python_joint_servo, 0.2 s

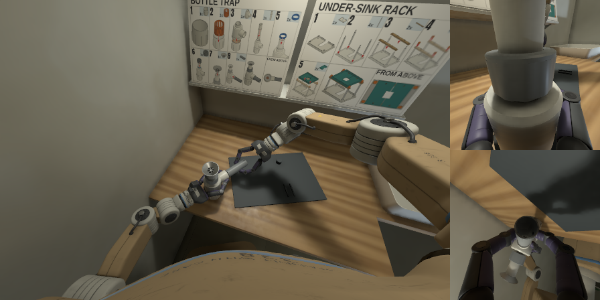R joints 70 27 -93 57 -50 37 -94, 439 -114 95, -12 75 -65, -81 -45 -38, 24, tips 0 -20 145, 0 21 146. L joints 5 -1 -12 68 -50 9 76, 397 -37 91, 49 -87 -4, -87 -49 0, 31, tips 0 23 145, 0 -24 146. Torso joints 575. Base. Camera 93 -10 639, 63 -8 -77, -12 -99 0
right.servo_j([1.217, 0.464, -1.625, 0.993, -0.870, 0.647, -1.643])
right.gripper.move(0.024)
right.move_thumb(0.000, -0.020, 0.145)
right.move_index(0.000, 0.021, 0.146)
left.servo_j([0.084, -0.024, -0.202, 1.192, -0.873, 0.153, 1.335])
left.gripper.move(0.031)
left.move_thumb(0.000, 0.023, 0.145)
left.move_index(0.000, -0.024, 0.146)
torso.move(0.575)
base.move(0.000, 0.000, 0.000)

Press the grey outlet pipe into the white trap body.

right.servo_j([1.207, 0.469, -1.609, 1.025, -0.866, 0.619, -1.628])
right.gripper.move(0.010)
right.move_thumb(0.000, 0.009, 0.130)
right.move_index(0.000, -0.022, 0.120)
left.gripper.move(0.016)
left.move_thumb(0.000, -0.006, 0.131)
left.move_index(0.000, 0.020, 0.122)
